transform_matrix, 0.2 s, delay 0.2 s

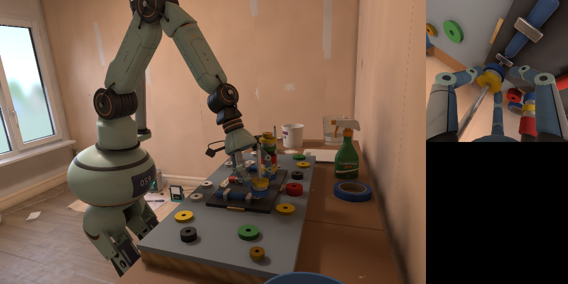R 511 -102 885, 39 -22 -90, 4 98 -22, 57, tips 0 -37 146, 29 17 145, -32 21 147. Base. Camera 713 -817 1196, -39 88 -25, 92 38 -8
matrix: -0.920 0.042 0.389 0.511 -0.047 0.975 -0.216 -0.102 -0.388 -0.217 -0.896 0.885; gripper: 0.057; thumb: 0.000 -0.037 0.146; index: 0.029 0.017 0.145; middle: -0.032 0.021 0.147
base: 0.000 0.000 0.000

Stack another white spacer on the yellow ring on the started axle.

matrix: -0.920 0.042 0.389 0.508 -0.047 0.975 -0.217 -0.101 -0.388 -0.218 -0.896 0.887; gripper: 0.068; thumb: 0.000 -0.042 0.147; index: 0.036 0.021 0.147; middle: -0.036 0.022 0.147
